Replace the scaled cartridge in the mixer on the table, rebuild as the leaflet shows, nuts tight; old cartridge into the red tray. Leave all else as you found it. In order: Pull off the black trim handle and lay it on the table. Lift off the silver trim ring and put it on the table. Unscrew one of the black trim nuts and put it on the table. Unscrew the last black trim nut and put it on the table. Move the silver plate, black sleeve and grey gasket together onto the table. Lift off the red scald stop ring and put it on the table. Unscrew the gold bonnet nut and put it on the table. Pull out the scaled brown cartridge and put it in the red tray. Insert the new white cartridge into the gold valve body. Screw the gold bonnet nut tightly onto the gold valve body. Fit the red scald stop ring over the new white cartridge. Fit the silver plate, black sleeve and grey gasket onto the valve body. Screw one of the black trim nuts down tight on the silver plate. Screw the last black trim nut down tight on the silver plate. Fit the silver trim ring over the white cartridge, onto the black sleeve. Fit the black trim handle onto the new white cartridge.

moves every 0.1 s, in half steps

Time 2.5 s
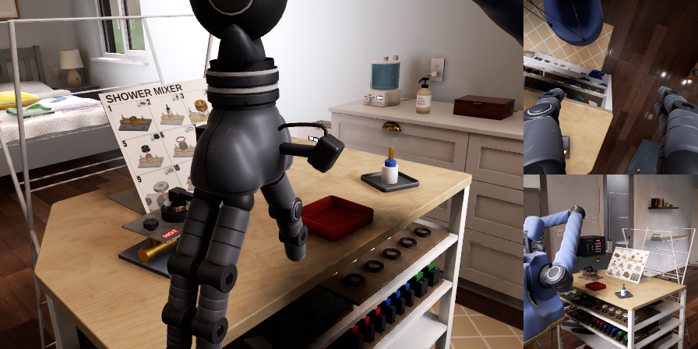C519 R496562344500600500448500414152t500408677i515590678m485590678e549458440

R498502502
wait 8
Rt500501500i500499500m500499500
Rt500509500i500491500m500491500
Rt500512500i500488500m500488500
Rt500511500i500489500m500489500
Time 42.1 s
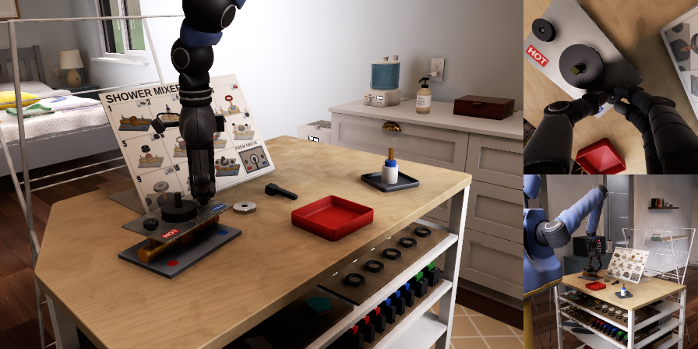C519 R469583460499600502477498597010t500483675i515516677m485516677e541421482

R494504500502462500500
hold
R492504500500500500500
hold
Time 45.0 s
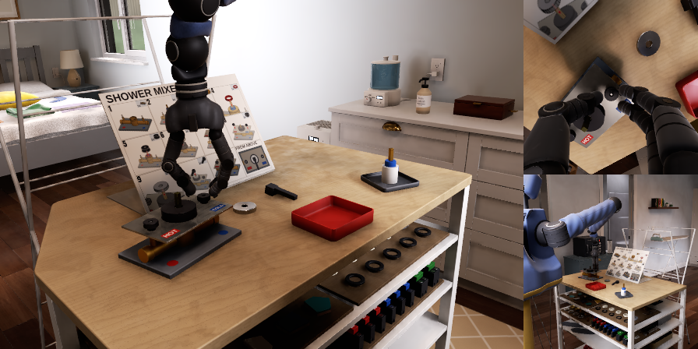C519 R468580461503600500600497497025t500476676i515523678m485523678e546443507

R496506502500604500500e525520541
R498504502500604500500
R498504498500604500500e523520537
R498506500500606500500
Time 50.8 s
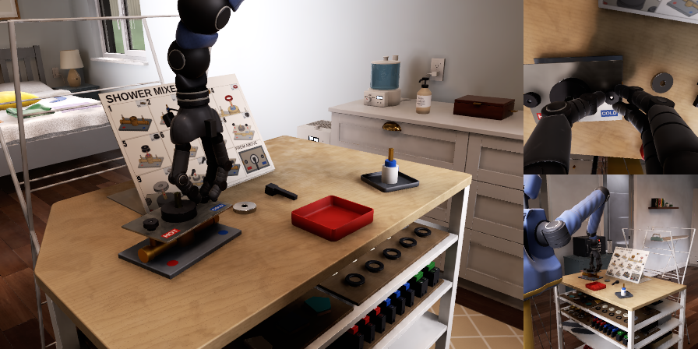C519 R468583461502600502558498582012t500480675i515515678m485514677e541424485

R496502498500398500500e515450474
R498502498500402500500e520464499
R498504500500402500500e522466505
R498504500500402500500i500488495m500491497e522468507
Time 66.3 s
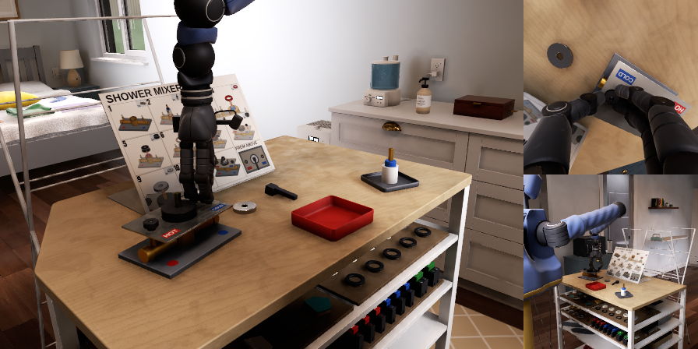C519 R468583461499600497496497400012t500480676i515516678m485514677e549451514

R496502500502398500500e503438478
R496502500502396500500
R496502500500396500500e501436470
R496502500500394498500
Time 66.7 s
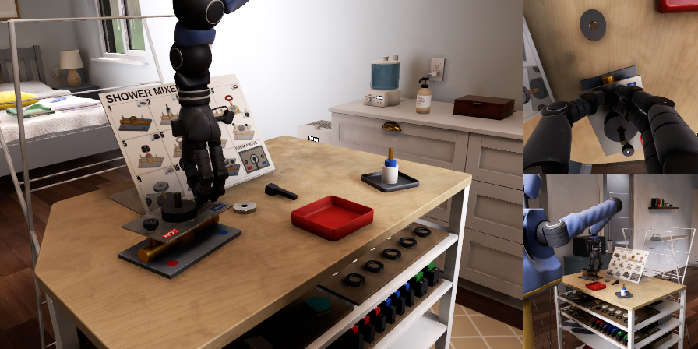C519 R468583461501600498565497424012t500480676i515516678m485514677e547443507

R496502500502392500500
R496502498502392500500e503432462
R496502498500394500500
R496504498500394500500e503432456
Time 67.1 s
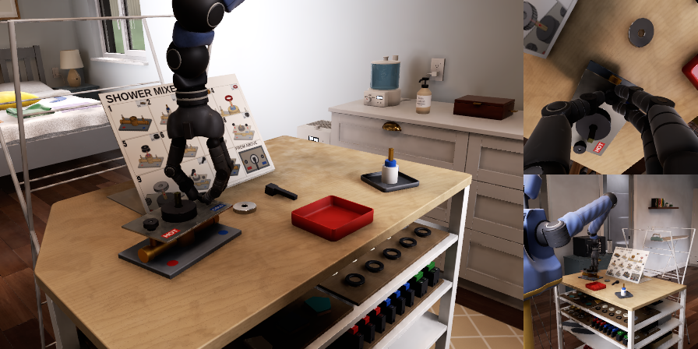C519 R468583461503600500599497484012t500480676i515516678m485514677e544434498

R496502498500390500500
R496502498500388500500
R496502498500388500500e508432450
R496502498500388500500m500492497
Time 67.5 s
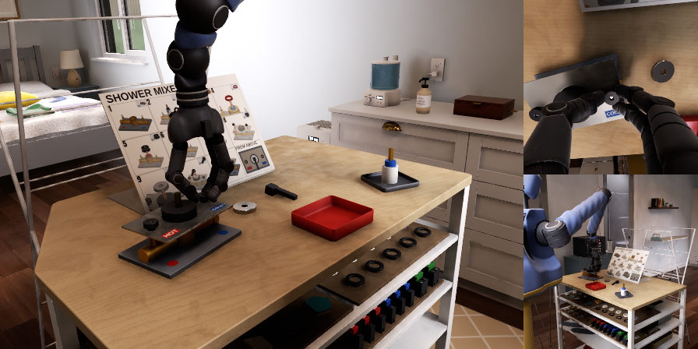C519 R468583461502600501573498568012t500480676i515516678m485514677e542425487

R498502498500390500500e511442460
R498502498500396500500e517454483
R498504498500400500500e520464499
R498502500500402500500e522466505
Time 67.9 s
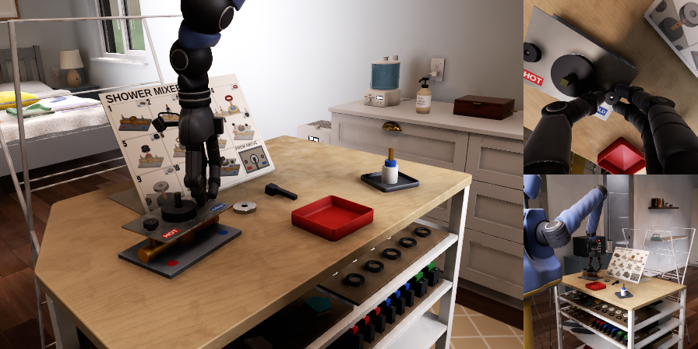C519 R469583460500600503505497600012t500480676i515516678m485514677e541421481

R498502498500408500500e522468507
R496504498500442500500
hold
hold
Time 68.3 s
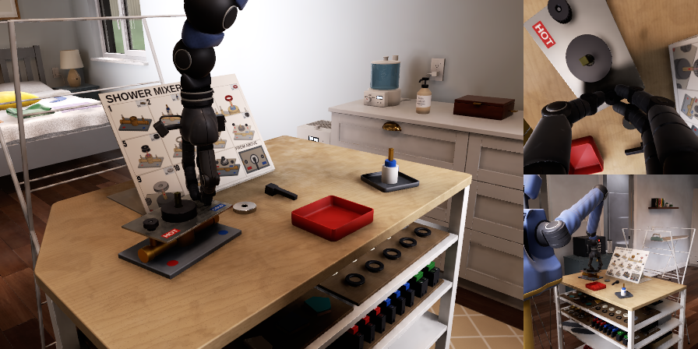C519 R469583461499600502461497592012t500480676i515516678m485514677e542421482

hold
R496504500500500500500
hold
Ri500488495
hold
R496504500500500500500
Rm500493498
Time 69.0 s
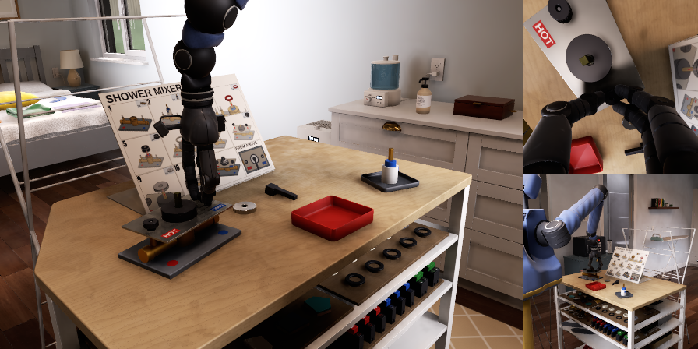C519 R469583461498600503461497592012t500480676i515516678m485514677e542421482

hold
hold
R496504498500502500500t500508497i500492497m500495498e518478511
R494502498500506498500t500502499i500498499m500498499e519484521
R494498498498512498500t500499500i500501500m500501500e523490535
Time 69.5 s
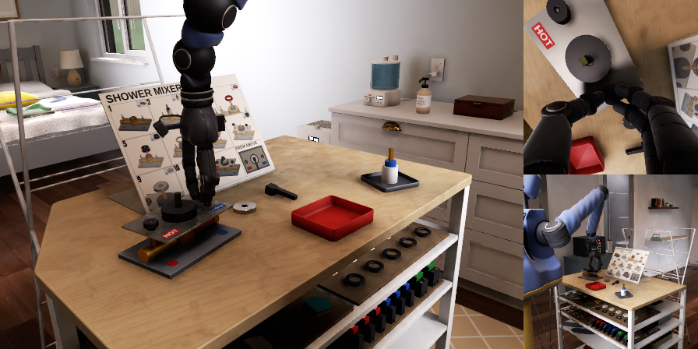C519 R469583461499600503464497593014t500479676i515516678m485515677e542422484

R494494498498520500500t500498500i500502500m500502500e527492543
R496488498500528500500t500497500i500503500m500503500
R496486498500540500500t500497500i500503500
R496494498500566500500t500498500i500504500m500503500
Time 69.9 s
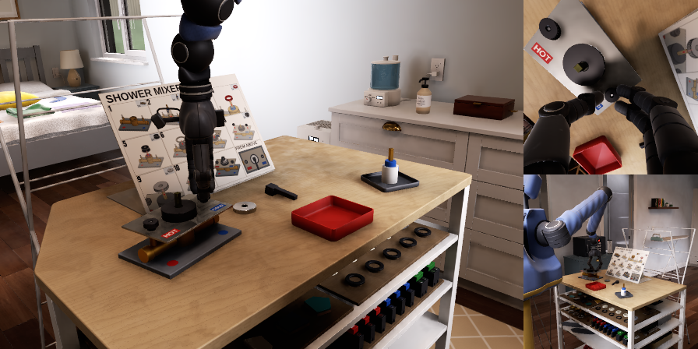C519 R469580460499600502488498599020t500476676i515519678m485518678e544424490

R494502500500592498500i500504500m500505500
R494506502500602498500
R494506502500604500500i500502500m500504500
R496504502500604500500
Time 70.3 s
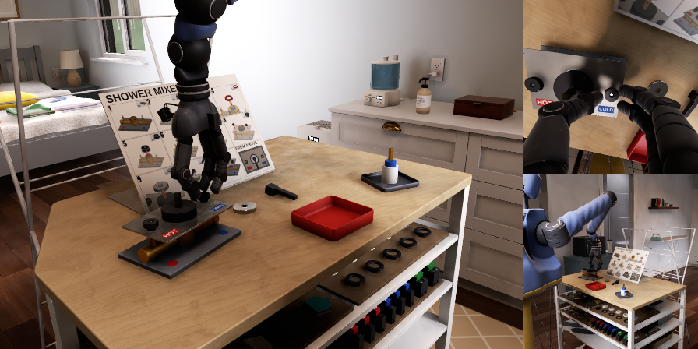C519 R468580461501600502559498581024t500476676i515523678m485523678e545432498

R496502500500606500500i500501500
R494504500500606498500e519516537
R494506500500604498500
R496504502500604500500t500499500
